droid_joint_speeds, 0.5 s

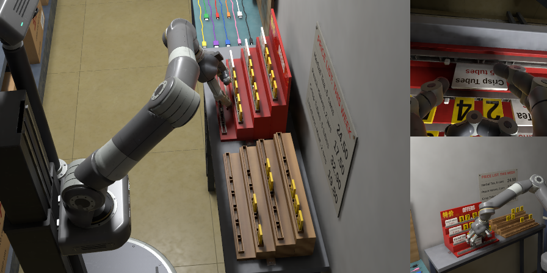R joints 9 42 83 107 -101 87 -17, 505 384 68, 50 1 -87, 1 100 1, 97, tips 0 -60 176, 30 31 178, 0 60 178, -30 -25 119. Torso joints 551. Camera 291 -1091 1448, 7 68 -73, 99 -12 -2

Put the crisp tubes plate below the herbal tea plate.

[0.00, 0.00, -0.01, 0.00, 0.00, -0.01, 0.01, 0.36, 0.000, 0.000, 0.000, 0.000, 0.000, 0.000, 0.000, 0.000, 0.000, 0.000, 0.000, 0.000, 0.000]
